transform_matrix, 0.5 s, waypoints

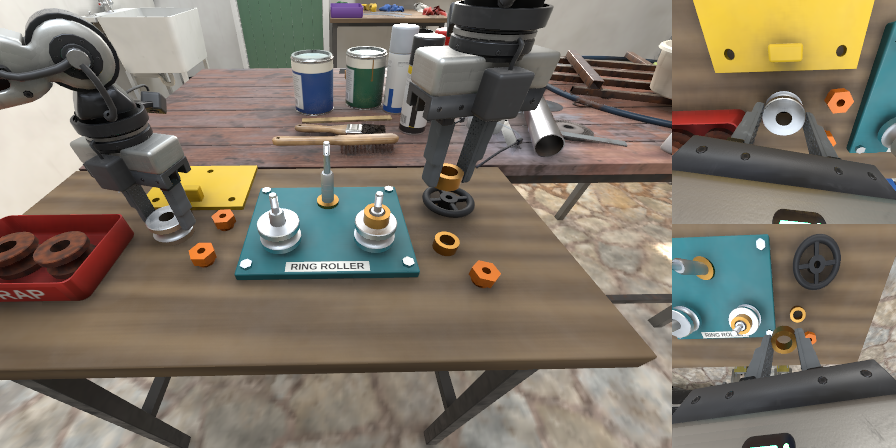R 394 -129 929, 0 0 -100, 21 -98 0, 31. L 424 247 834, 0 -1 -100, -24 -97 1, 55. Base. Head 0 43. Camera 123 0 1100, 73 0 -68, 0 -100 0
right matrix: 0.977 0.215 0.000 0.394 0.215 -0.977 -0.001 -0.129 0.000 0.001 -1.000 0.929; gripper: 0.031
left matrix: 0.971 -0.240 -0.005 0.424 -0.240 -0.971 -0.005 0.247 -0.003 0.006 -1.000 0.834; gripper: 0.055
base: 0.000 0.000 0.000
head: -0.001 0.752

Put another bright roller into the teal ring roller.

right matrix: 0.977 0.215 0.000 0.393 0.215 -0.977 -0.001 -0.103 0.000 0.001 -1.000 0.930; gripper: 0.000
left matrix: 0.971 -0.240 -0.004 0.424 -0.240 -0.971 -0.001 0.247 -0.004 0.002 -1.000 0.845; gripper: 0.045
